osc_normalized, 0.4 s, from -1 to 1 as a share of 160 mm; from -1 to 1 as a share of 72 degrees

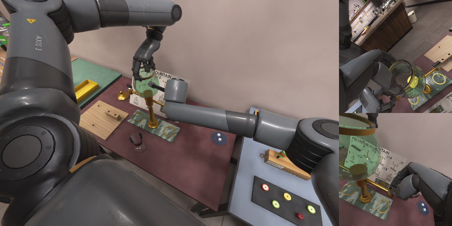R 504 282 305, -3 31 -95, 100 9 -1, 6, tips 17 34 124, 24 56 124, 6 57 125, -14 43 56. L 495 401 431, 0 0 -100, 100 -5 0, 81, tips 13 3 124, 28 -96 125, 6 -92 124, -13 -42 57. Camera 115 38 781, 53 33 -78, 53 -85 0

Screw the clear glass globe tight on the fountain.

[0.018, 0.000, 0.000, 0.000, 0.000, -0.001, 1.00, 0.000, 0.000, 0.000, 0.000, 0.000, 0.000, 0.000, 0.000, 0.000, 0.000, 0.000, 0.000, -0.002, -0.003, 0.000, -0.003, 0.003, -0.004, -0.77, -0.012, 0.091, -0.017, 0.000, -0.057, -0.007, 0.000, -0.054, 0.000, 0.000, 0.000, 0.000]
